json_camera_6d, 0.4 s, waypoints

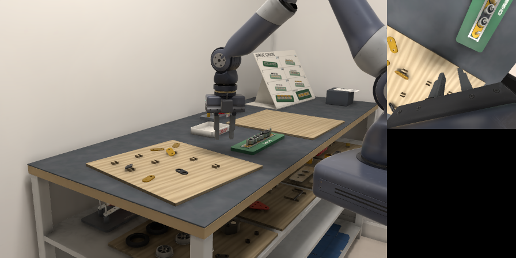R 92 18 1158, 0 97 26, 100 -2 8, 32. Base. Camera 381, 1 -97 -25
{"arm": {"position": [0.092, 0.018, 1.158], "rotation": [-0.082, -0.259, 0.963, 0.997, -0.018, 0.080], "gripper": 0.032}, "base": [0.000, 0.000, 0.000]}

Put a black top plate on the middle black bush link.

{"arm": {"position": [-0.009, 0.050, 1.044], "rotation": [-0.546, -0.225, 0.807, 0.837, -0.127, 0.532], "gripper": 0.032}, "base": [0.000, 0.000, 0.000]}
